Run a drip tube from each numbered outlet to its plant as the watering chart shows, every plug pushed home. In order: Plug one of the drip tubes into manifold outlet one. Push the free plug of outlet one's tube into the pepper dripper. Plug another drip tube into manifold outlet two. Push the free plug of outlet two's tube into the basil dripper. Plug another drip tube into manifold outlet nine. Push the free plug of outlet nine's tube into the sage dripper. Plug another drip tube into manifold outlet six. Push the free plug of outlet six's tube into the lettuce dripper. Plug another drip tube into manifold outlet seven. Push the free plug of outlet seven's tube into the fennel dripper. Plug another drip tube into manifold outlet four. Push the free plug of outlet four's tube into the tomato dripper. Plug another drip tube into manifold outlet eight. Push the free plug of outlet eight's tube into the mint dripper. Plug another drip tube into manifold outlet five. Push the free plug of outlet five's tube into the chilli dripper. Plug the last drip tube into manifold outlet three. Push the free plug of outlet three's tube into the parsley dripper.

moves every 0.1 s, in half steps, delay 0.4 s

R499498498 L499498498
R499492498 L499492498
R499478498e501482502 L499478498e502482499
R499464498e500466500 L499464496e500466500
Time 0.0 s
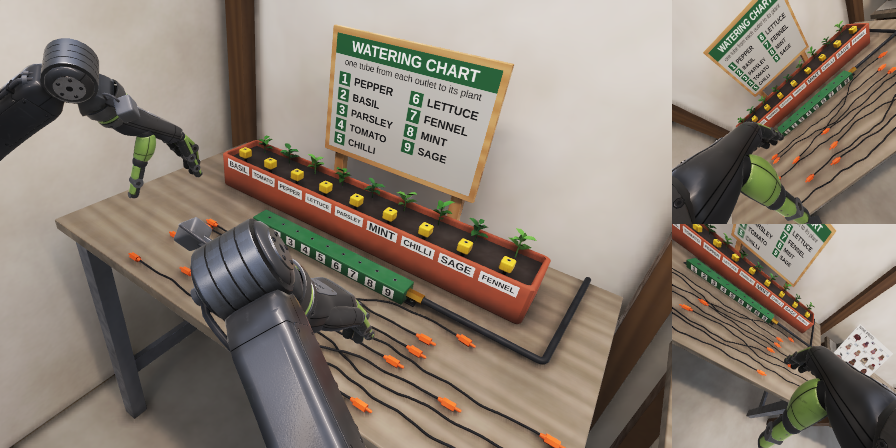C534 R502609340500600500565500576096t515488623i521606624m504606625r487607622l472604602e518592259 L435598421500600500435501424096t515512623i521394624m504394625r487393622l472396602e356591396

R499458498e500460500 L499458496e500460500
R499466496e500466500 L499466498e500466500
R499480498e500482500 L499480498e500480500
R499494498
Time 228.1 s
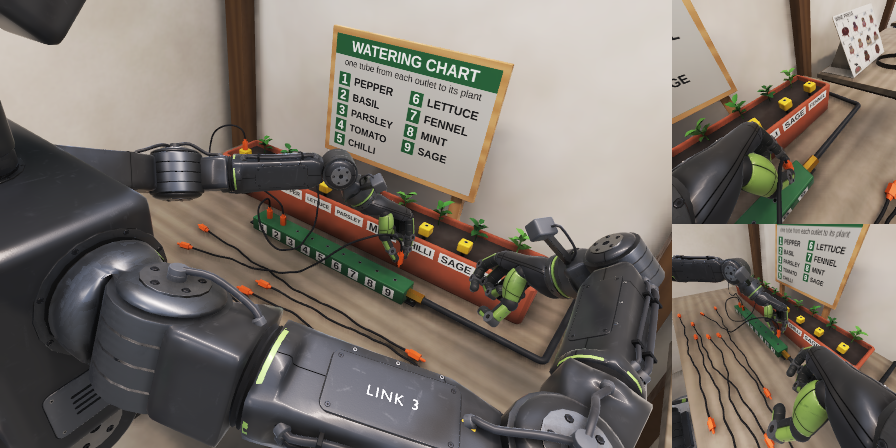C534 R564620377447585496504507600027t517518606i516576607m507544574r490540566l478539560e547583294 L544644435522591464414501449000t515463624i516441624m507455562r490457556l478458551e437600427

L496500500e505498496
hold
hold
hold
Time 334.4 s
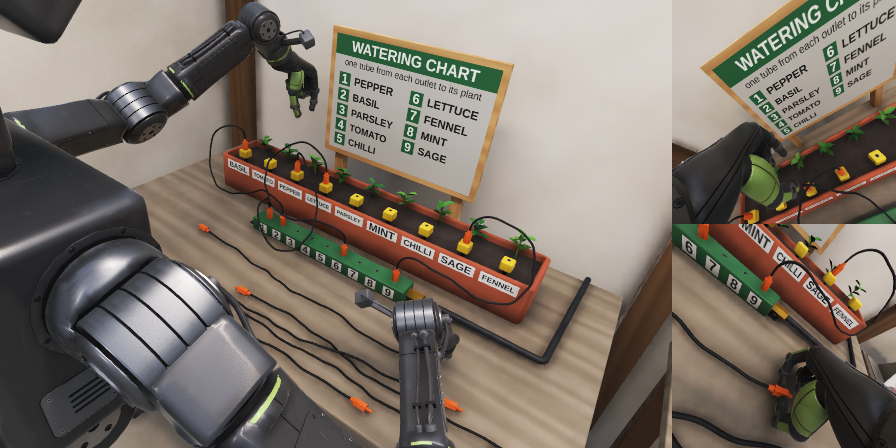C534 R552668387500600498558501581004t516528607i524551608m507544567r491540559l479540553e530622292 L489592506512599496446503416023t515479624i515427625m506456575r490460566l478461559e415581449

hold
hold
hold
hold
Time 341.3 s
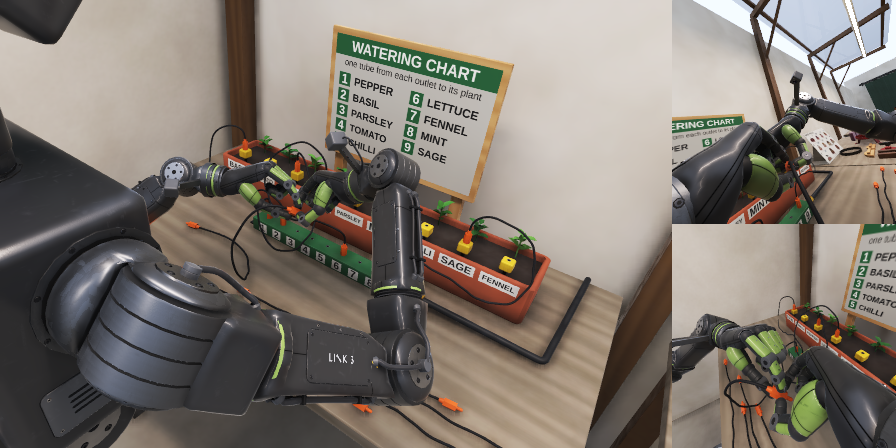C534 R491617426435575487483502598007t517525607i520550606m507545564r490543557l478541552e528619344 L488612426579553468441579485006t515468624i516437625m507456572r490460563l479460557e379645412

L499498496i500499500l500500501
L498496494
hold
hold
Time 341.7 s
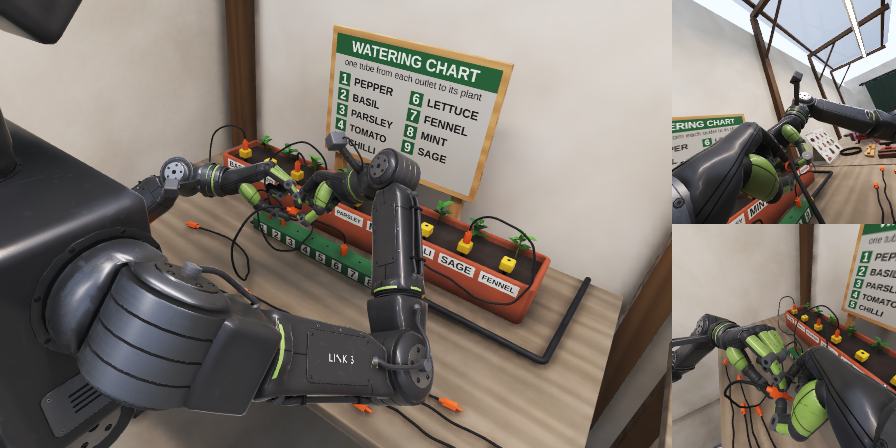C534 R491617426435575487483502598007t517526607i519550607m507545564r490543557l478541552e528619344 L488612426579553468441579485009t515471624i515436625m507456574r490460565l479461559e379645412

hold
L501500497
L500500496
L500498496
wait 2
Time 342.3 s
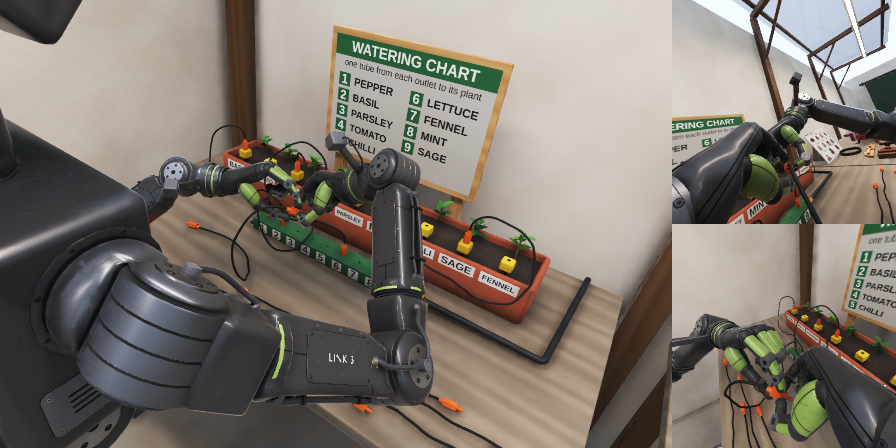C534 R491617426435575487483502598007t517526607i519550607m507545564r490543557l478541552e528619344 L488612426579553468441579485010t515471624i515436625m507456574r490460566l479461559e379645412

hold
hold
Lt500496501i500503501
hold
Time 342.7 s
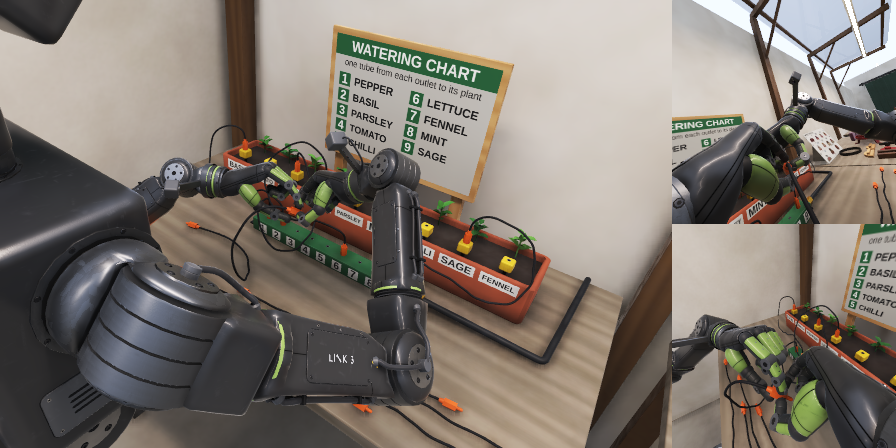C534 R491617426435575487483502598007t517526607i519550607m507545564r490543557l478541552e528619344 L489612425579553468441579485010t515471624i515436625m507456574r490460566l479461559e379645412

Lt500496500i500504500
Lt500494500i501507500
Rt500504499i501495497 Lt500494500i501507500
Lt500500499i501506500
Lt501493497i501508497r500500499
Lt502485495i502514494m500500497r500500497l500500497
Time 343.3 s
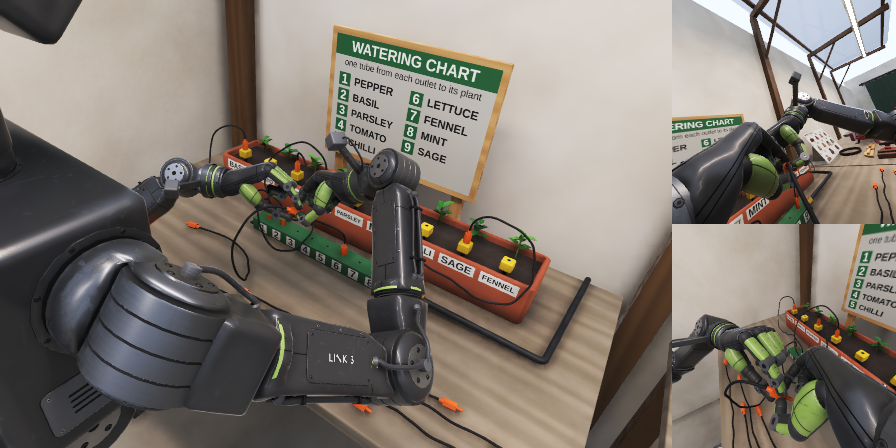C534 R491617426435575487483502598007t517526607i519550607m507545564r490543557l478541552e528619344 L489612425579553468441579485004t515467625i515440626m507456574r490460566l479461559e379645412

Lt503478492i504519491
Lm500500497r500500497l501500497
L499498496i503519492m500500497r500500497l501499498
Lm500500497l501499498
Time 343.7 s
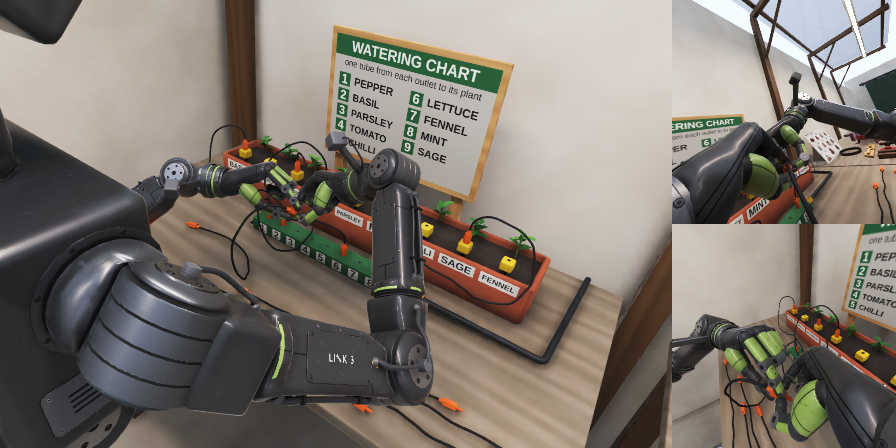C534 R491617426435575487483502598006t517527608i519551608m507545564r490543557l478541552e528619344 L489612425579553468441579485002t515466624i516443626m507456573r490460565l479461559e379645412

Lt504480493m500500497r500500497l500500498
Li499519492m500500497r500500497l500500498
hold
Lt506480493m500500497r499499497l500499498
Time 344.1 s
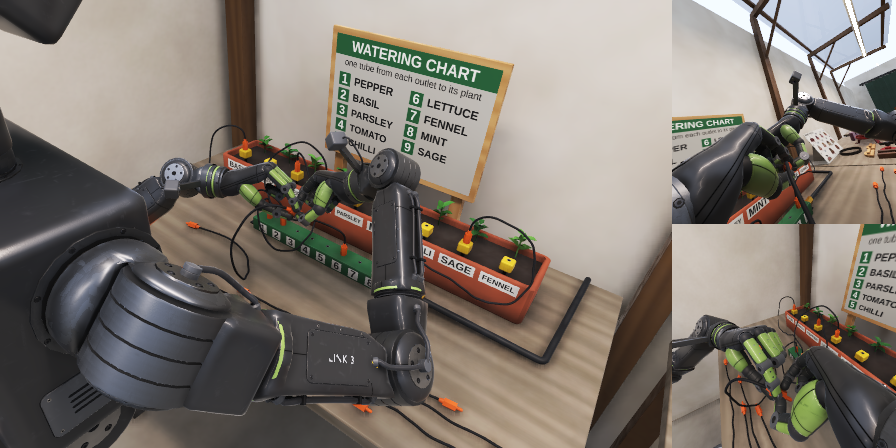C534 R492617426435575487483502598006t517527608i519550607m507545564r490543557l478541552e528619344 L489612425579553468441579485000t514465624i520444626m507456569r491460561l479460555e379645412

hold
Li504519492m500500497l500499498
hold
Lm500499498r500498499l500499499
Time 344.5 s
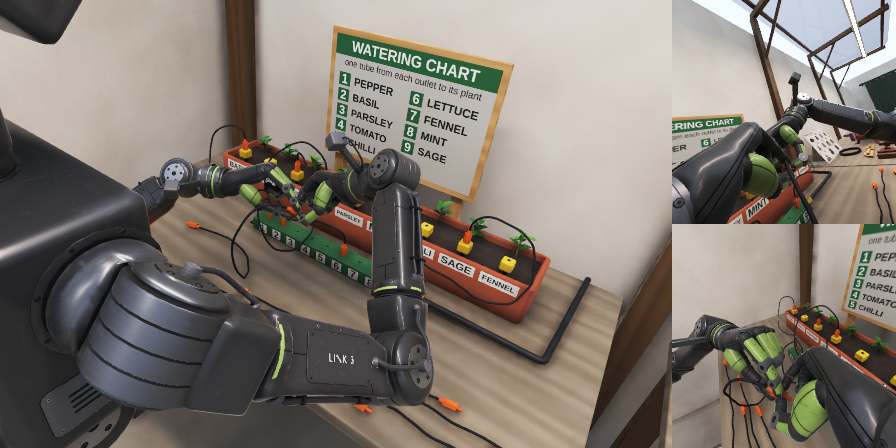C534 R492617426435575487483502598006t517527607i519551608m507545564r490543557l478541552e528619344 L489612425579553468441579485001t514465624i516443625m507456566r491460558l479460553e379645412

Li499520491
hold
L499496498499500498500t505481493i495518491
Lt502486494i494505497
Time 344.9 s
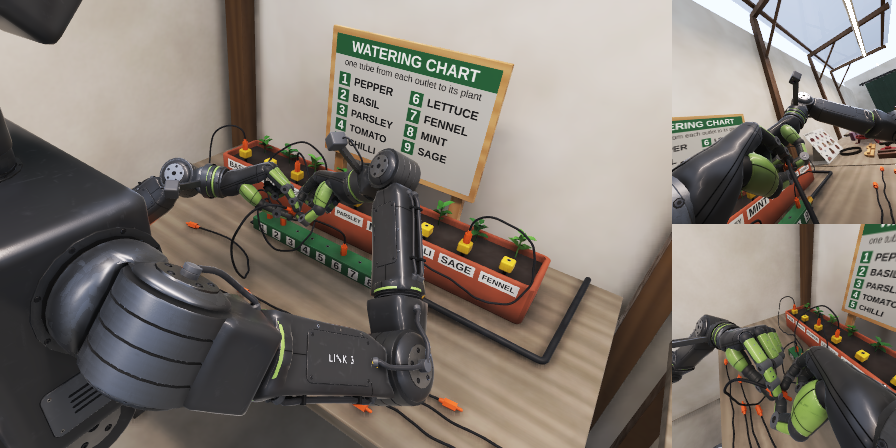C534 R491617426435575487483502598006t517527608i519550607m507545564r490543557l478541552e528619344 L489612426579553468441579485000t516464624i523443626m507456563r490459557l478458551e379645412

hold
Rt498501499 Li497508496
R494500496
Lt506486495
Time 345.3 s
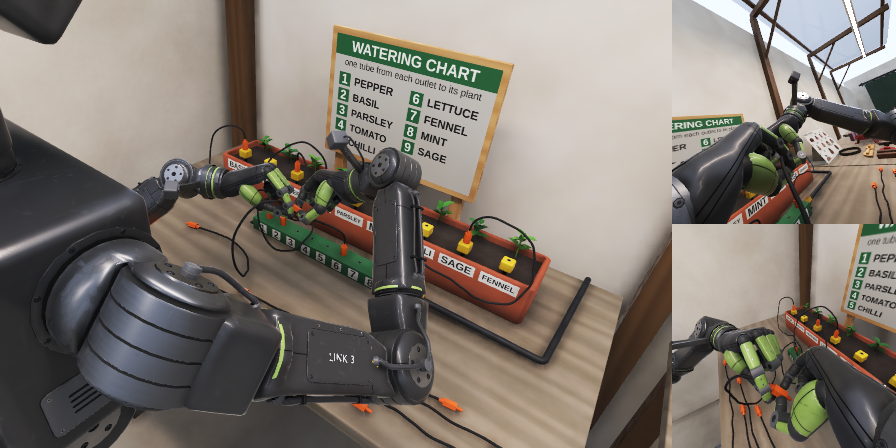C534 R492616427435575487483502599005t517528606i519552608m507545564r490543557l478541552e528618344 L489612425579552467441579485000t513459623i522454622m507455563r490458556l478458551e379645411

Lt505504502i498493504m499502512r500502510l501503509
Lt506499501i499493503m499502511l501503508
Rt499502500i502490494 Lt506500501i499491503
Rt500504499i503489493r500500499 Lt504506501i498485503r500500502
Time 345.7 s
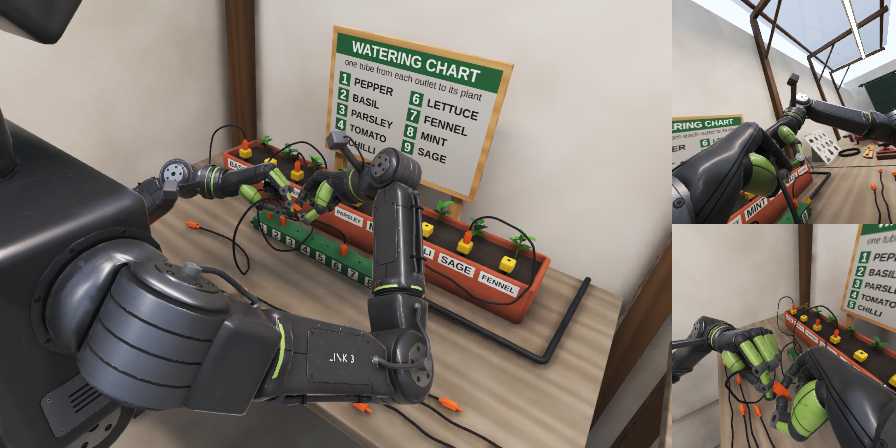C534 R492616427435575487483503599005t517528606i519552608m507545564r490543557l478541552e528618344 L489612424579552467441579485000t510459622i518455621m507455563r490458556l478458551e379645411

Rl500500499 Lt504514501i497478503m500500501r500500501l500500501
Ri503488492m500500499 Lt502517501i497477503
Rt499503498 Lt501512500i498478501
Li499491500
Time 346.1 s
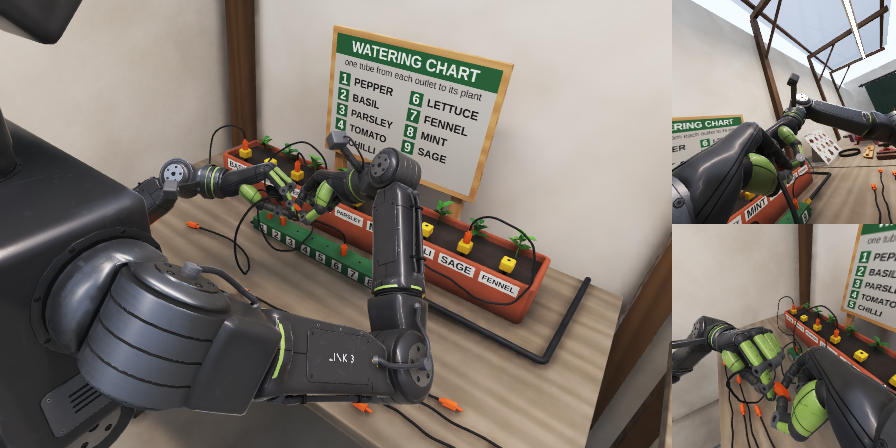C534 R492616427435575487483503599005t517529606i519553609m507545564r490543557l478541552e528618344 L489612425579552467441579485000t512463624i518451623m506457573r490460566l479461559e379645411

Li500498500
Lt500501500
hold
hold
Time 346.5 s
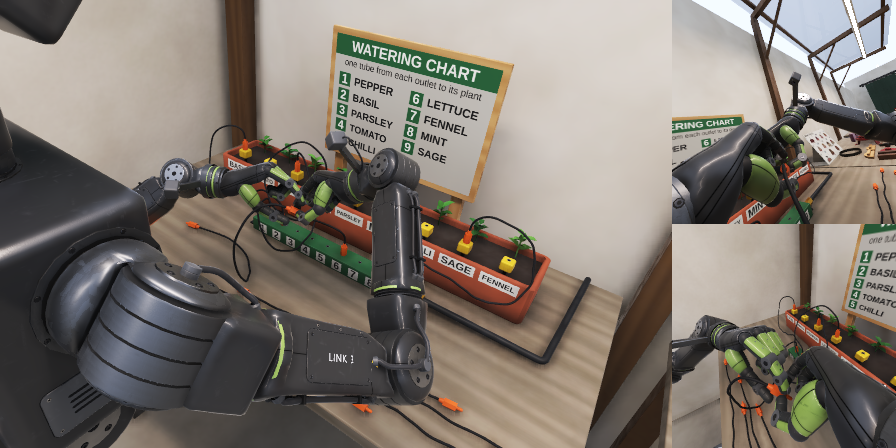C534 R491617427435575487483502598004t517529607i519552609m507545563r490542556l478541551e528619344 L489612425579552468441579484022t515478625i515426625m506457574r490460566l479461560e379645412

hold
hold
L497498497501500502500
L495496498503502501500
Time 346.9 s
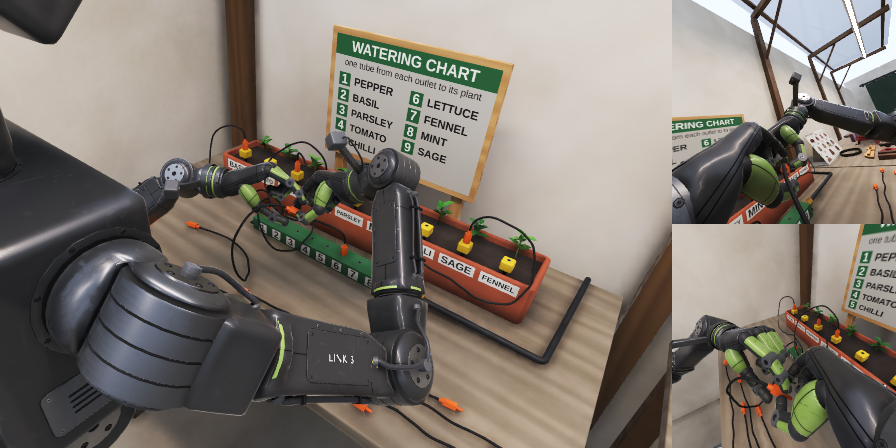C534 R491617427435575487483502598004t517529607i519552609m507545563r490542556l478541551e528619344 L489612425579552468441579484022t515479625i515427626m506457574r490460566l479461560e379645412

L491490499506504504500
L488486502509506507500
L487480510514508508500e503482531
L486476518514508509500
L487476522514508508500
L490480519511506506500
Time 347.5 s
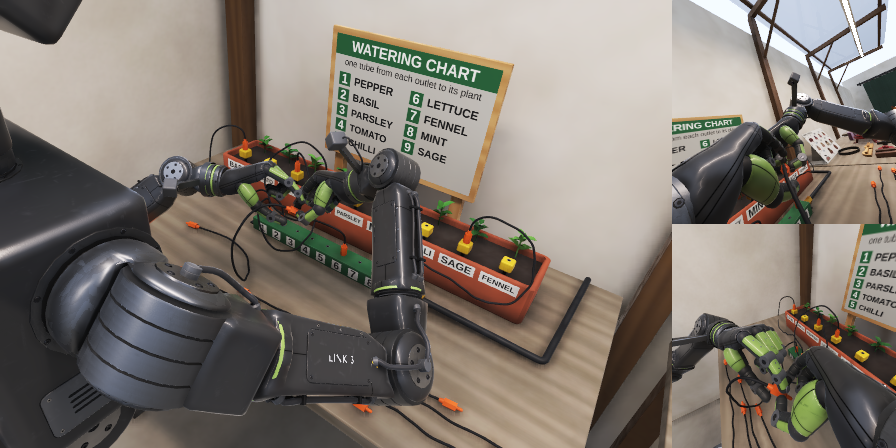C534 R491617426435575487483502598004t517529607i519552609m507545563r490542556l478541551e528619344 L488611425577555468439578488022t515479625i515427626m506457574r490460566l479461560e379643415

L494486511506504504500
Rt498503498i503488491r500501499
hold
hold
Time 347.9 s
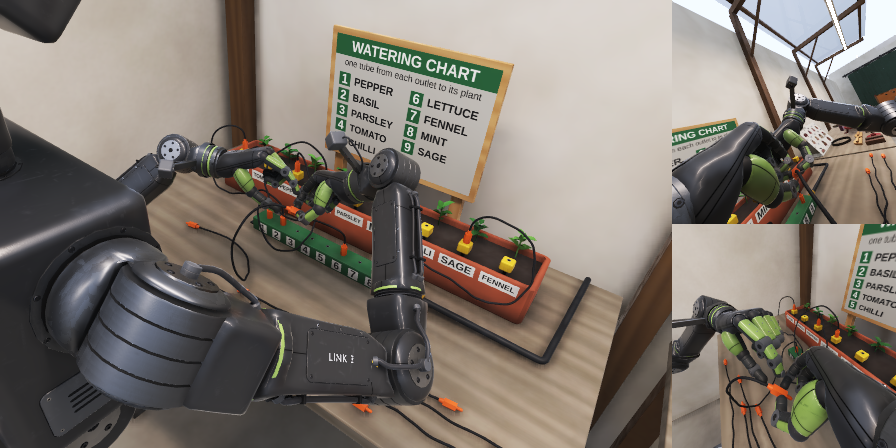C534 R492617427435575487483502598004t517529607i519552609m507545563r490542556l478541551e528619344 L485607430572563470434575499022t515479625i515427626m506457574r490460566l479461560e380638423

hold
hold
L501500497
hold
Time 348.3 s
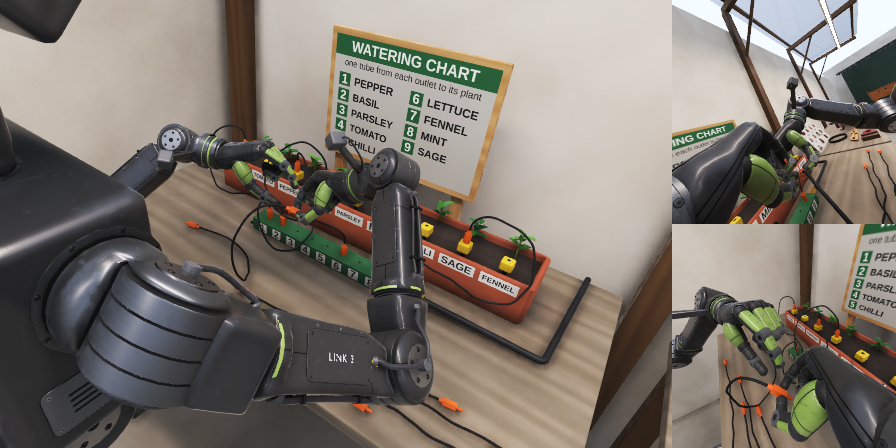C534 R491617427435575487483502598004t517529607i519552609m507545563r490543556l478541551e528619344 L484606431570564469433574501022t515479625i515427626m506457574r490460566l479461560e380638424

hold
hold
Rt499502498i503489492 L501508491498496494500t500495500i500506500
Rt499501498i502490493 L506518483493492488500
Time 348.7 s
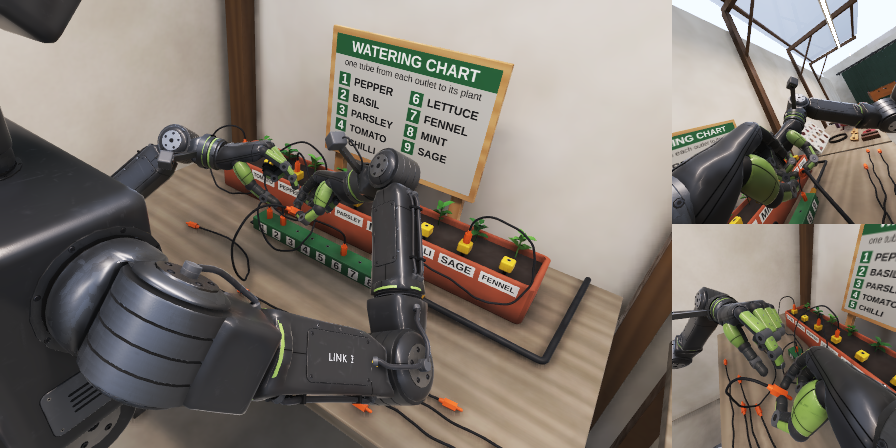C534 R491617427435575487483502598004t516529607i519552609m507545563r490543556l478541551e528619344 L485606430570564470433574501022t515479625i515427626m506457574r490460566l479461560e380638424

Ri502491493 L508526477489488483500t500495500i500506500
Rt499501498i502492494 L509526479488484481500t500495500i500505500
L510520487489484483500t500496499i500505499r500500499l500500499
Ri501493495 L509512495490488487500t500498500i500502500r500500499l501500500
Rt500502499 L504506499493494492500t500499500r500500499
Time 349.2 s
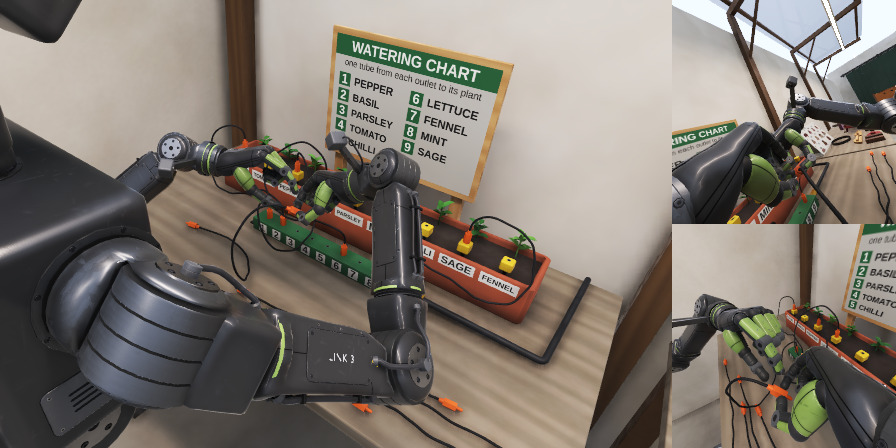C534 R491617427435575487483502598005t516528607i519551608m507545563r490543556l478541551e528619344 L486609428575559470438578496016t515475625i515431626m506457574r490460566l479461560e379643416

Lr500500501
Rm500500501r500500501 L499498498
hold
Ri499495496l501500501
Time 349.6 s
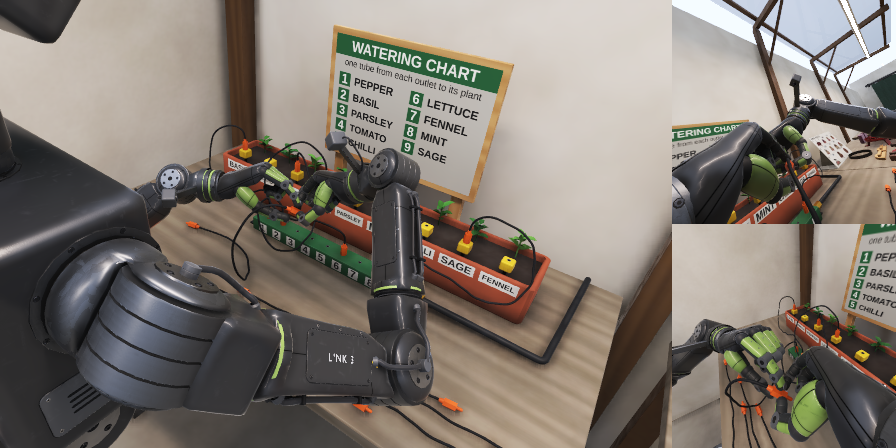C534 R491617426435575487483502598006t516527607i520551608m507545563r490543556l478541551e528619344 L488612426584547474448584484010t515471624i516435626m506457574r490460566l479461559e378648406

hold
Rt501502498r500499500
Ri501494496
hold
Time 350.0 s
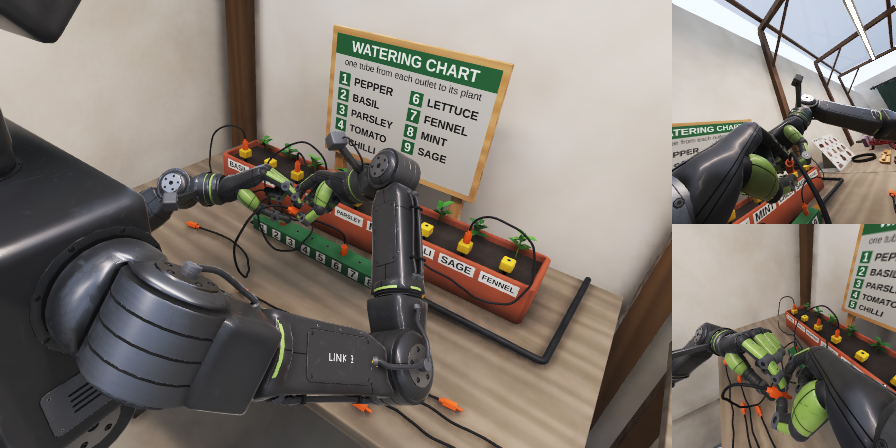C534 R491617427435575487483502598005t516527607i522550607m507545564r490543557l478541551e528619344 L488613426584547474448584483010t515471624i516435626m506457574r490460566l479461560e379648406

hold
L497498499
hold
hold
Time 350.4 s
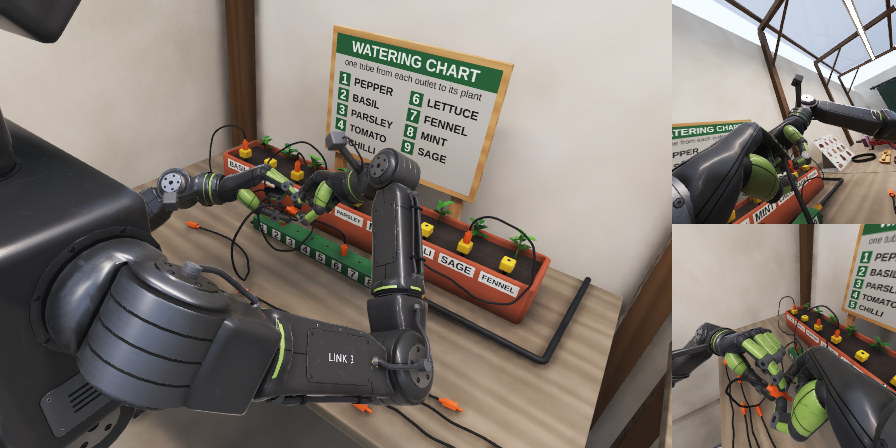C534 R491617427435575487483502598006t517527607i521551608m507545564r490542557l478541552e528619344 L488613426584547474448584483010t515471624i516435626m506457574r490460567l479461560e379648406

hold
Lt500495500i500507500
hold
Lt500495500i501507500
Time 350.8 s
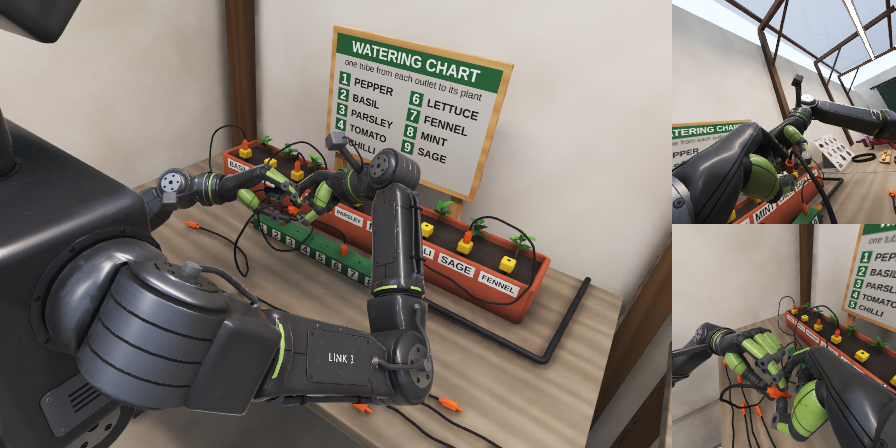C534 R491617426435575487483502598005t516527607i522550608m507545564r490542557l478541552e528619344 L488613426584547474448584483010t515471624i516435626m506457574r490460567l479461560e378648406

Rt502502499 L497498499t500495500i500501499
Lt500496500
Lt500496500
Lt500495500
Lt500496498i501507498r500500499
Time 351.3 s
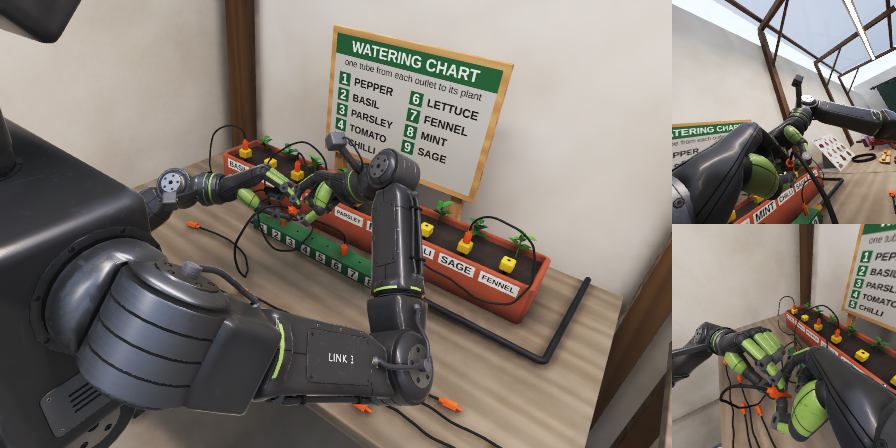C534 R491617426435575487483502598005t516527607i522550608m507545564r490542557l478541552e528619344 L488612426584547474448584483003t515466624i516439627m506457574r490460567l479461560e378648406

Lt501490496i503515495m500500497r500500497l500500498
Lt502483493i504522492l500500497
Lt502482493i504522492m500500497r500500497
Rt502502498 Li502521492m500500497r500500497l501500497
Lt501485494i500517494m500500497r500500497
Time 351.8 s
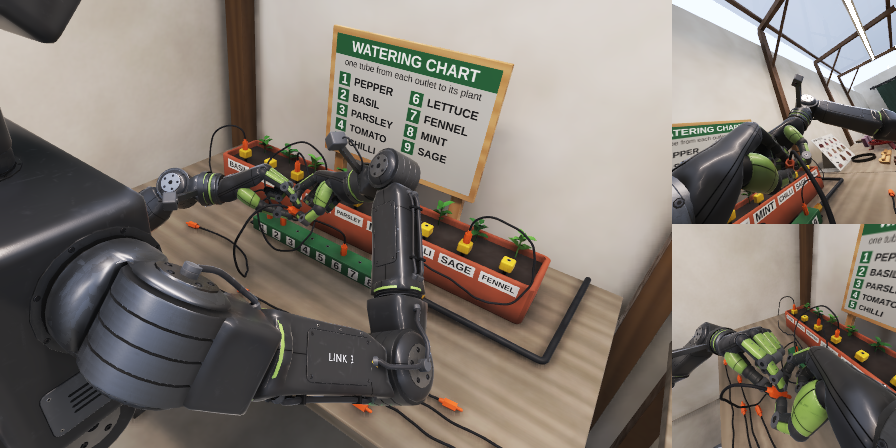C534 R491617427435575487483502598005t516527608i522550608m507545564r490542557l478541552e528619344 L488613426584547474448584483000t515462624i515438626m506457574r490460566l479461560e378648406

Lt502483493i501519492m500500497r500500497l501500498
L499498498t501489496i502512496m500500497r500500497l500500498
Lt501494498i501508498m500500497l500500498
Lm500500497r500499497l500500498
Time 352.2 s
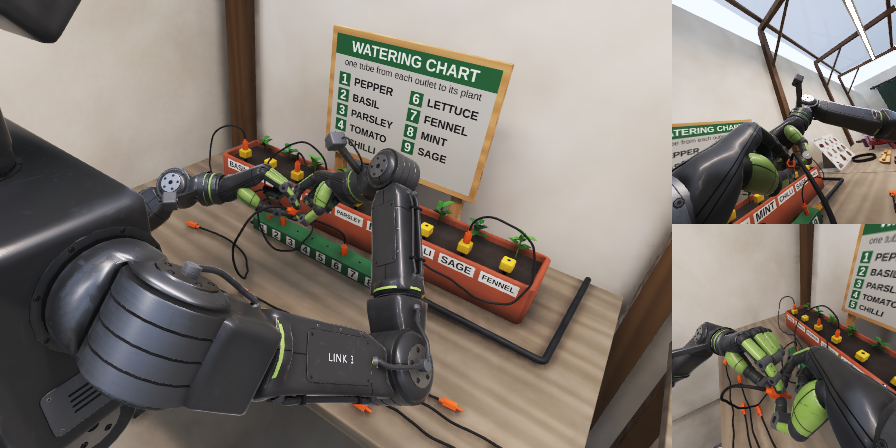C534 R491617426435575487483502598006t517527608i522550607m507545564r490542557l478541552e528619344 L488612426584547474448584483000t515462624i516440625m506457570r490460562l479461556e378648406

Lm500500497l500499498
hold
Rt503506496i499493496 Lt501497499i501504499m500500499
Rt503507495i499492495 Lt500499500i500500499m500500502r500501501l500501501
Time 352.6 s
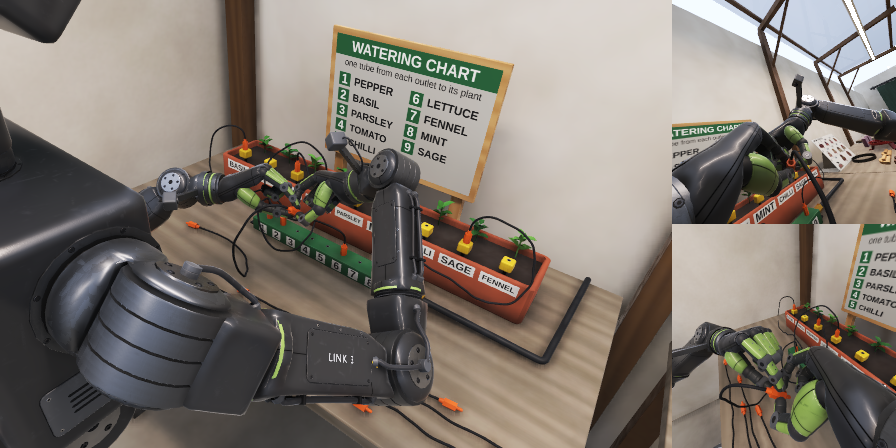C534 R492617426435575487483502598006t517527608i522550607m507545564r490542557l478541552e528619344 L488612427584547474448584483000t515462624i516440626m506456566r490460559l479461554e378648406

Rr499501499l500500499 Lt500502500i500498500m500500502l500501501
Rt501507495i502492495m500500499 Lt500504500i499496500
Rt499506496 Lt500511500i499490500m500500502r500500502l500500502
Lt500517500i499486500m500500505r500500502
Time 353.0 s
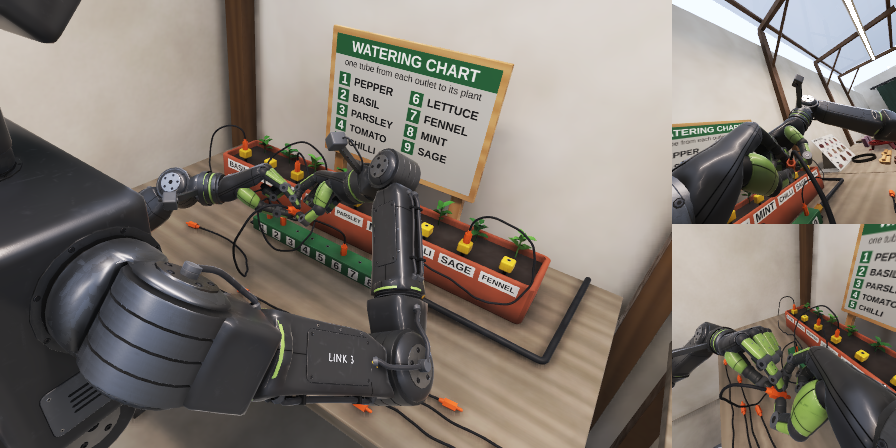C534 R492617426435575487483502598006t518527608i520550607m507545564r490542557l478541552e528619344 L488612427584547474448584483000t515463624i516440626m506456564r490459557l479460552e378647406

Lt500513500i500491500r499499504l500500504
Lt500507500m500500505r500500504
Lt500501500i500501500m500500502r500501503l500500503
Rt498504496 Lm500500502r500500502
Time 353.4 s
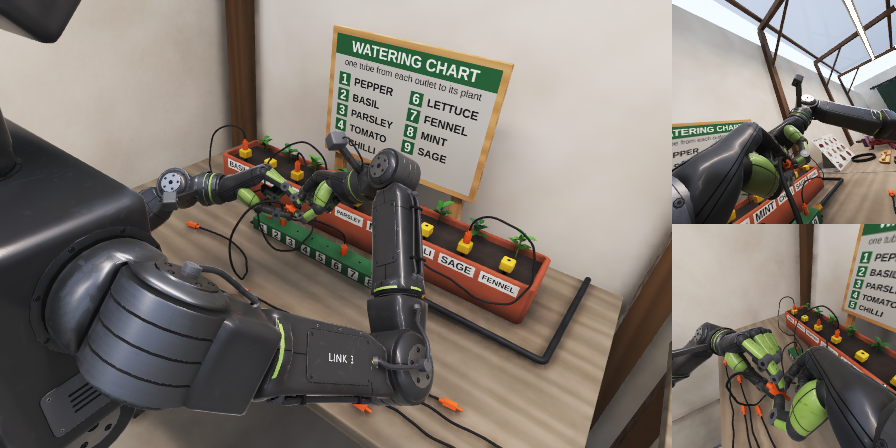C534 R491617427435575487483502598004t520529608i519552608m507545563r490543556l478541551e528619344 L488613426584547474448584483010t515470624i515433626m506456567r491460559l479461554e378648406

Lm500500502r500500502l501500502
hold
L497498499r500500502
L495496498503502501500l500500501
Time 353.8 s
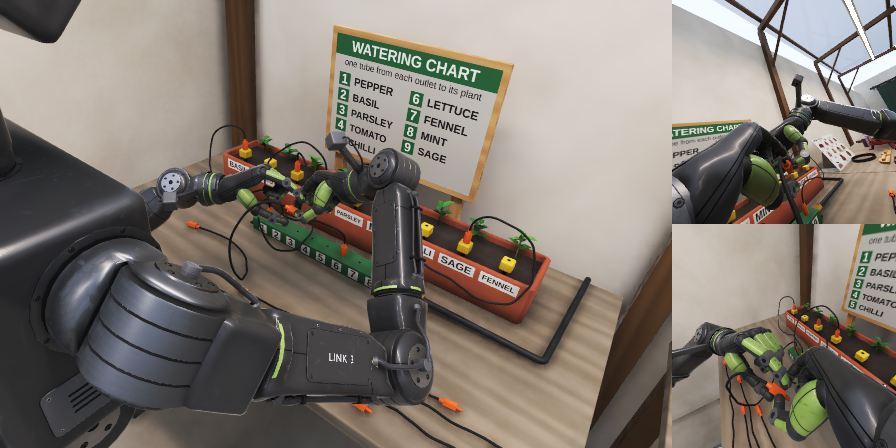C534 R491617427435575487483502598004t520529608i519552608m507545563r489543556l478541551e528619344 L488612426584547474448584483023t515479624i515426626m506457572r490461564l478461557e378648406

Rt497504496 L491490499507506506500
L488484502510510513500
L488478507511512517500
L489474515511514517500
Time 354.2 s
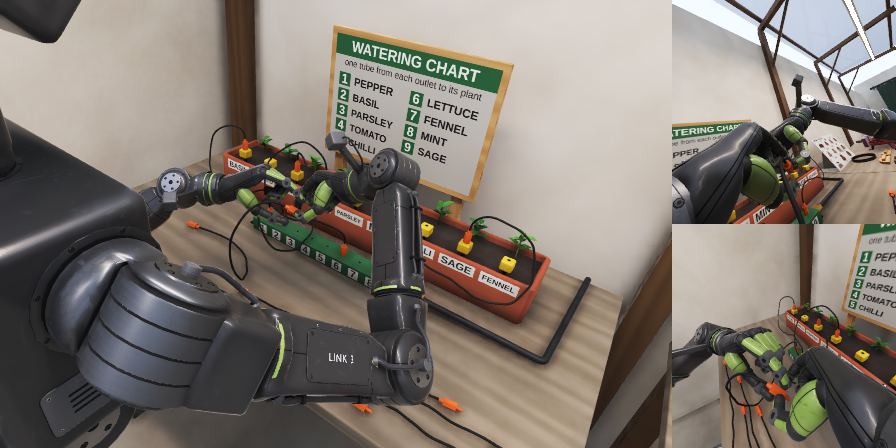C534 R491617427435575487483502598004t520529608i519552608m507545563r489543556l478541551e528619344 L488612426584547474448584483022t515479624i515427626m506457574r490460566l479461559e378647406

L489474517510514515500
L492478514509510512500
L497484508505506509500
L499492503
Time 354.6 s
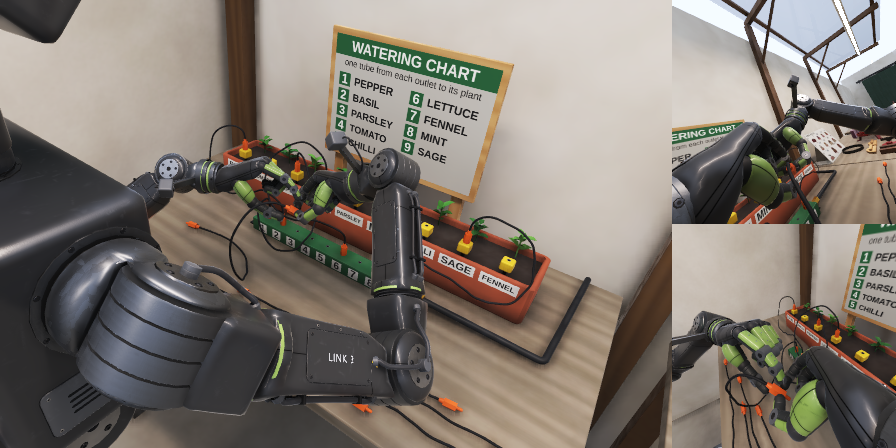C534 R491617427435575487483502598004t519529608i519552608m507545563r489543556l478541551e528619344 L486609428577557471439579494022t515479624i515427626m506457574r490460566l479461560e378642418

Rt496504496i502490493
hold
hold
hold
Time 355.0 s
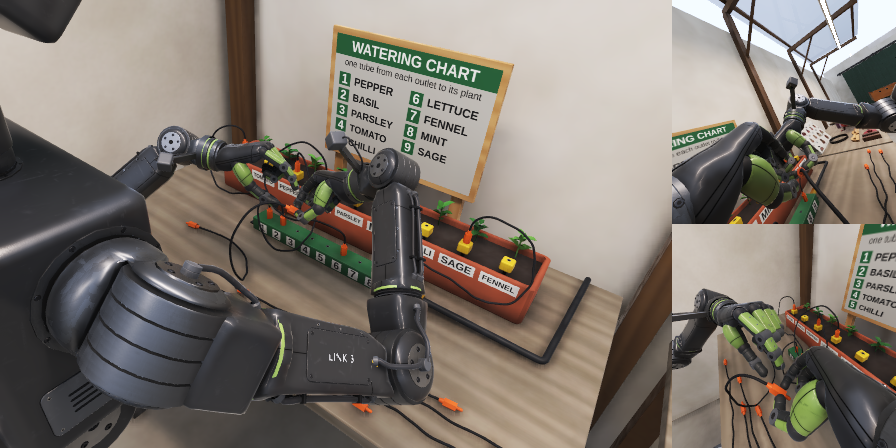C534 R491617427435575487483502598004t519529607i519552609m507545563r489543556l478541551e528619344 L484606431570565470433574502022t515479624i515427626m506457574r490460566l479461560e380637425

hold
L503506490499496496500t500496500i500507499
L506516483495492491500
L508522477489490489500t500496500i500506500
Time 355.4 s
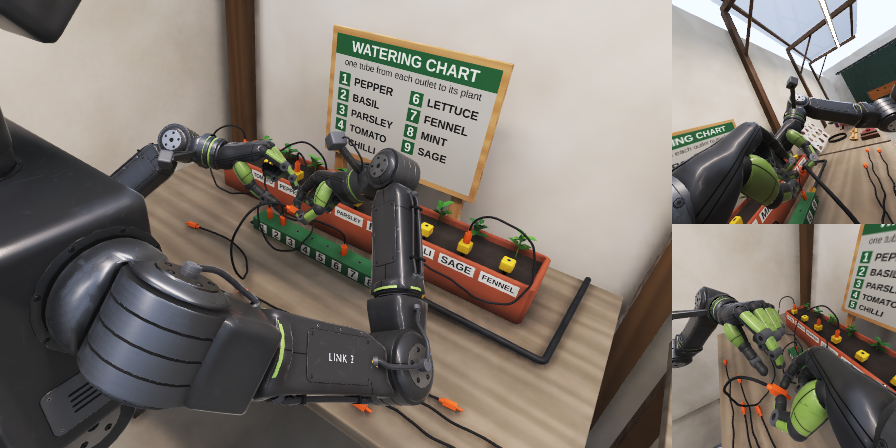C534 R491617427435575487483502598004t518529607i520552609m507545563r489543556l478541551e528619344 L484606431570565470433574501022t515479624i515427626m506457574r490460566l479461560e379637424

L510522481487488490500t500496500i500504500
L510518487489490489500
L509512495492492490500t500496500
Lt500497499i501505499r500500499
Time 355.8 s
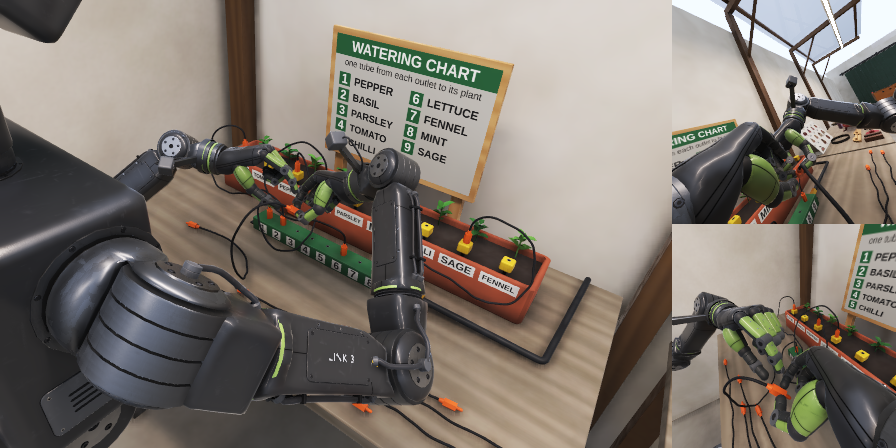C534 R491617427435575487483502598004t518529607i520552609m507545563r489543556l478541551e528619344 L486608429574561470436576497016t515476624i515432625m506457574r490460566l479461560e379641418

Lt500498500i500501500r500499500
Lt500497499i500504499r500499499l500500499
Lt500502501i500498501r500500501l501500500
Lt500501501l501500500
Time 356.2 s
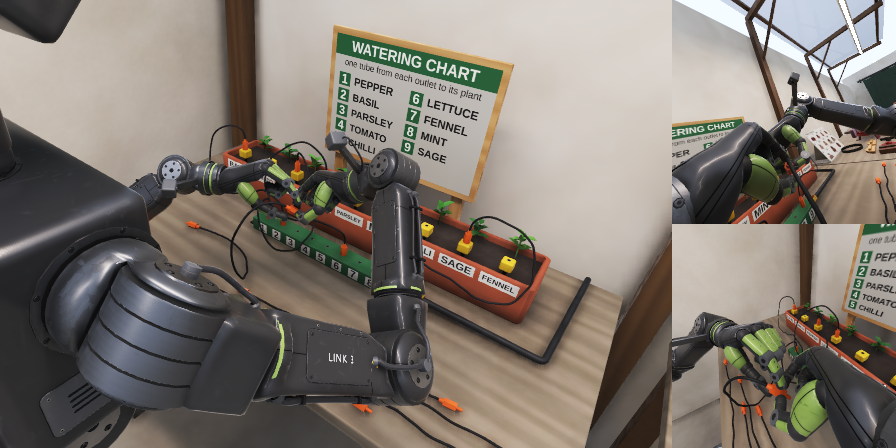C534 R491617426435575487483502598004t518529607i520552609m507545563r489543556l478541551e528619344 L488612427580553472442580487011t515472624i515435625m506457574r490460566l479461560e378645411

Li500498501l500500501
Lt500495500i500505500
L499498498t500494500i500506500
L499496498t500494500i501506500
Rt497504497i502489492 Lt500495500i501506500
Li500501500
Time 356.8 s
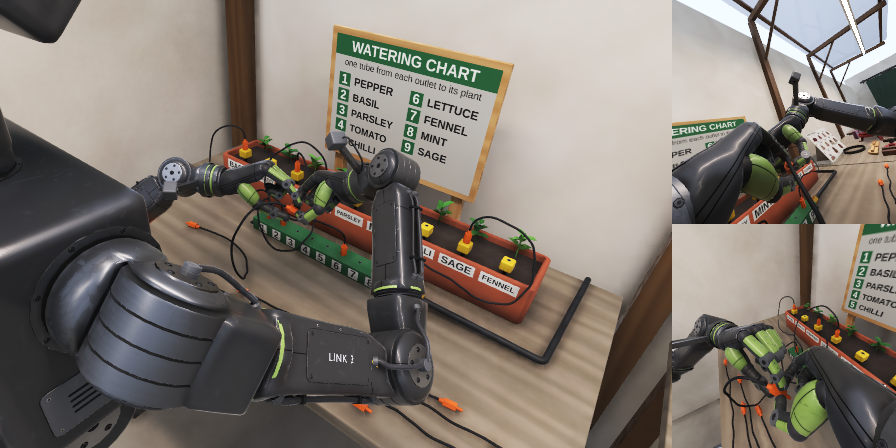C534 R491617427435575487483502598004t518529607i520552609m507545563r489543556l478541551e528619344 L488612427580553472442580487009t515471625i516436626m506457574r490460567l479461560e378645412

Lt501492497i501508497m500500499r500500499l500500499
Lt501485495i502515494m500500497r500500497l501500497
Lt502480492i503521491
Lm500500497r500500497
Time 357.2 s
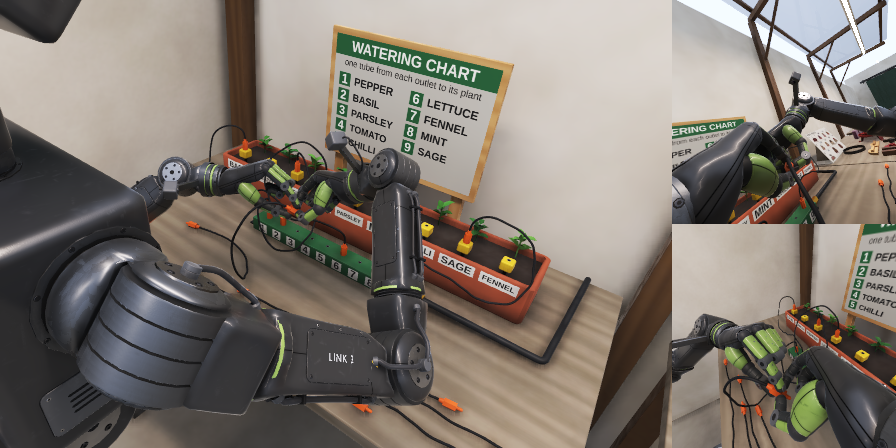C534 R491617426435575487483502598005t518529608i519552609m507545563r489543556l478541551e528619344 L488612427580553472442580487002t515466625i516441626m506457574r490460567l479461560e379645412

Lt503476491i504523490m500500497r500500497l501500497
Lt504472488i506528487m500500497
Lt504471487i506528486m500500497r500500497
Li505529486m500500497r500500497l500500498
Lm500500497l500500498
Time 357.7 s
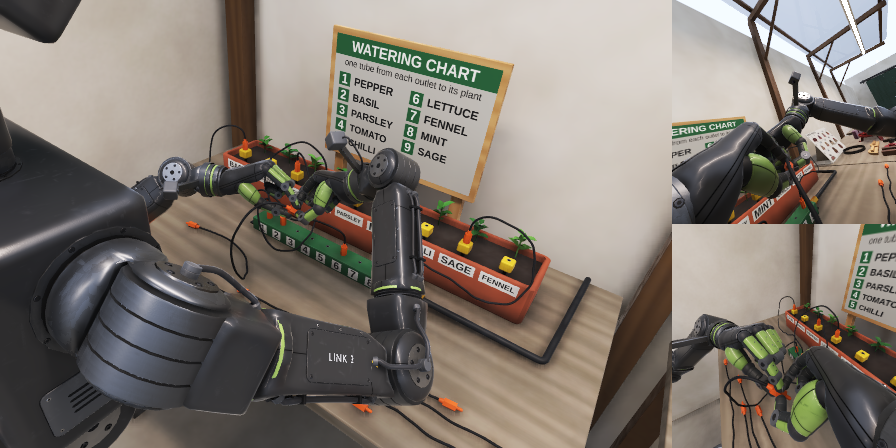C534 R491617427435575487483502598005t518529608i519552609m507545563r489543556l478541551e528619344 L488612427580553472442580487000t515465624i516443625m506456571r490460563l479461557e379645412

Lm500500497r499500497l500500498
hold
Lm500499497r499499498l500499499
hold
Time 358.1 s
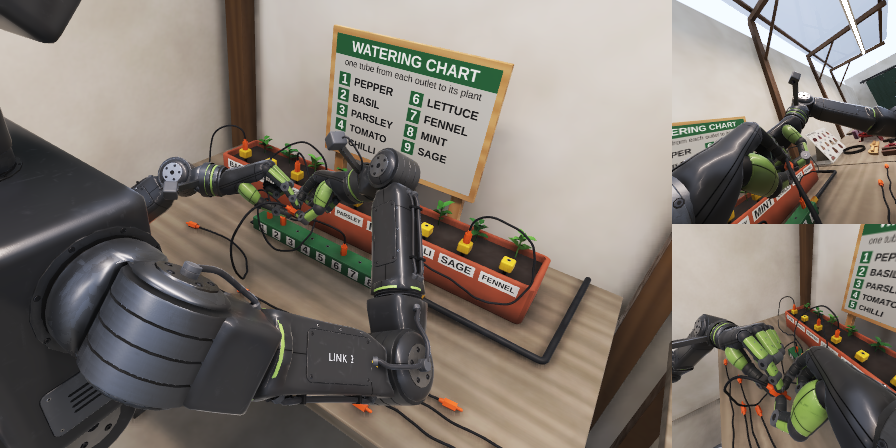C534 R491617427435575487483502598005t518529608i519552609m507545563r489543556l478541551e528619344 L488612427580553472442580487000t515464624i516443626m507456567r491460560l479461554e379645412

hold
Rt498502498i501494496 Lr500498499l500499499
Rt500499500i500499500
Rt500498500i500502500
Rt500495501i500504500
Rt499490499i498517499m500500502r500499502l500499501 Lr500498499l500499499
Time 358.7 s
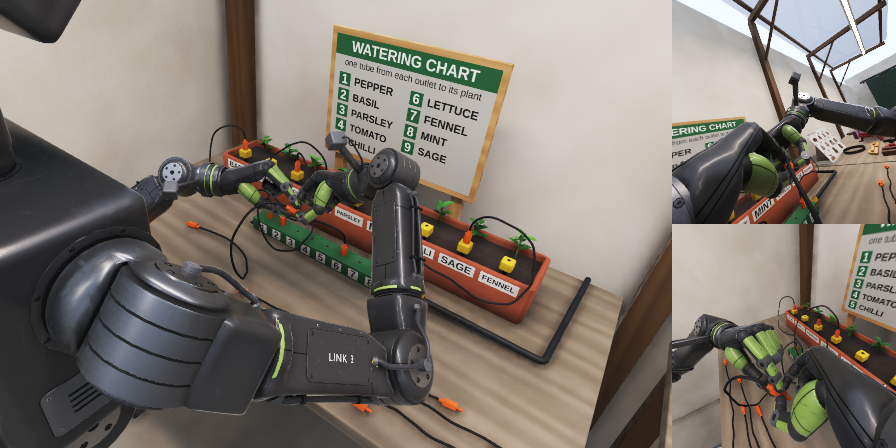C534 R491617427435575487483502598005t518529608i519552609m507545563r489543556l478541551e528619344 L488612427580553472442580487000t515464624i516443626m507455563r490460557l479460552e379645412

Rt497485503i497524499m500499506r500500504l501497503
Rt498492499i498519499r500499504l501498505
Rt500499498i499509499m500500506r501497504
Rm500500506r501498504
